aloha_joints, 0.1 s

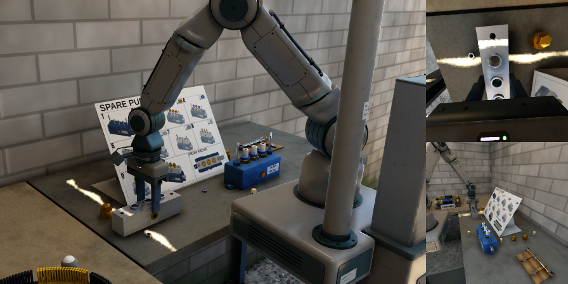R joints -65 37 -23 117 26 31 106, 366 326 55, 0 -1 -100, 99 15 0, 48. Torso joints 577. Base. Camera -537 845 587, 74 -59 -33, -61 -79 4
[-1.141, 0.640, -0.396, 2.043, 0.447, 0.544, 1.848, 0.43, 0.577, 0.000, 0.000, 0.000]

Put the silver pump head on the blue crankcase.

[-1.137, 0.532, -0.439, 2.131, 0.405, 0.558, 1.826, 0.31, 0.577, 0.000, 0.000, 0.000]
